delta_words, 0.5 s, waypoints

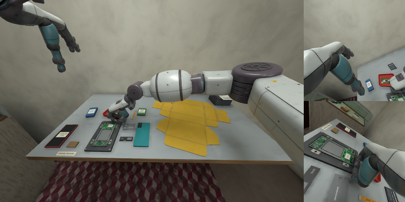R -204 437 465, -6 100 1, -99 -7 14, 0, tips 24 45 133, 27 71 136, 9 53 89. L -322 58 423, -7 94 34, 13 35 -93, 119, tips 22 14 152, 30 -130 154, 6 -130 154. Base. Camera 1249, 0 52 85, 100 0 0

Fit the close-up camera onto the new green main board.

R left 5 up 13 near 4 tipaway 0 open 1t500503499i501496498m500500492 L right 0 B500500500
